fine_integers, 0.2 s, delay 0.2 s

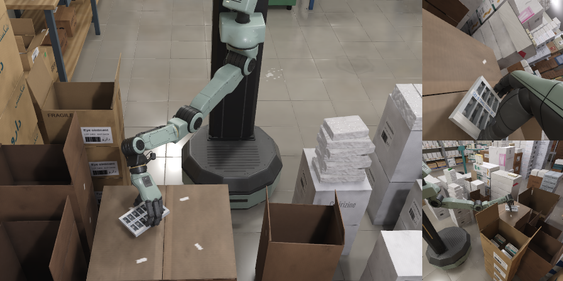R 786 -409 622, 22 -21 -95, 77 64 3, 107, tips 20 -11 148, 27 114 150, 6 115 150, -16 109 145. Camera 1915 -251 1961, -76 5 -65, 4 100 3
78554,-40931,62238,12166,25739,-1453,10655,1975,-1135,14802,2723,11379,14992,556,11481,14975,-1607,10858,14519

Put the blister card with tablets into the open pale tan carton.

78563,-40957,66149,12160,25718,-1459,9187,2064,71,15103,2719,10538,15131,554,10989,14997,-1613,10874,14521
